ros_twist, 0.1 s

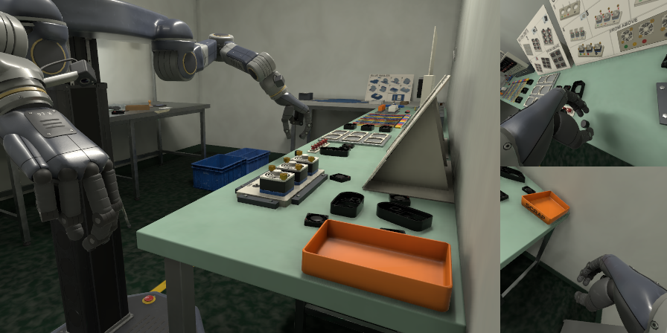R 452 -407 98, 0 0 -100, 100 0 0, 17, tips 15 30 125, 24 63 125, 7 63 125, -10 40 66, -21 39 60. L 393 405 79, -1 0 -100, -76 -65 0, 29, tips 15 -25 124, 23 -69 125, 7 -69 125, -10 -40 66, -22 -39 60. Base. Camera 777 -634 267, -45 85 -26, 88 47 0

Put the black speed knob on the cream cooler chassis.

right_twist: {linear: {x: 0.000, y: 0.000, z: 0.000}, angular: {x: 0.00, y: 0.00, z: 0.00}}
right_gripper: {position: 0.017}
right_thumb: {thumb_x: 0.000, thumb_y: 0.000, thumb_z: 0.000}
right_index: {index_x: 0.000, index_y: 0.000, index_z: 0.000}
right_middle: {middle_x: 0.000, middle_y: 0.000, middle_z: 0.000}
right_ring: {ring_x: 0.000, ring_y: 0.000, ring_z: 0.000}
right_little: {little_x: 0.000, little_y: 0.000, little_z: 0.000}
left_twist: {linear: {x: -0.035, y: 0.143, z: -0.054}, angular: {x: -0.02, y: -0.02, z: -0.54}}
left_gripper: {position: 0.029}
left_thumb: {thumb_x: 0.000, thumb_y: 0.000, thumb_z: 0.000}
left_index: {index_x: 0.000, index_y: 0.000, index_z: 0.000}
left_middle: {middle_x: 0.000, middle_y: 0.000, middle_z: 0.000}
left_ring: {ring_x: 0.000, ring_y: 0.000, ring_z: 0.000}
left_little: {little_x: 0.000, little_y: 0.000, little_z: 0.000}
cmd_vel: {linear: {x: 0.000, y: 0.000}, angular: {z: 0.00}}
